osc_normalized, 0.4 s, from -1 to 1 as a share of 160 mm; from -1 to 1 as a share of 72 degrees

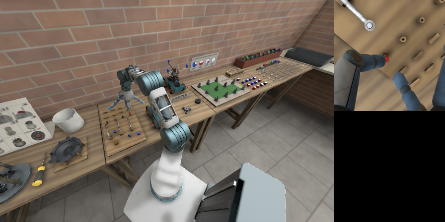R 594 -224 956, 8 17 -98, 90 -44 0, 26, tips 0 -22 158, 124 0 138, 0 23 157, -124 0 138. Base. Head -54 46. Camera -13 98 1558, 40 -56 -72, -81 -59 0

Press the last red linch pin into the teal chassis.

[0.000, 0.000, -0.251, 0.000, 0.000, 0.000, 0.68, 0.000, 0.000, 0.000, 0.000, 0.000, 0.000, 0.000, 0.000, 0.000, 0.000, 0.000, 0.000, 0.000, 0.000, 0.000, 0.000, 0.000]
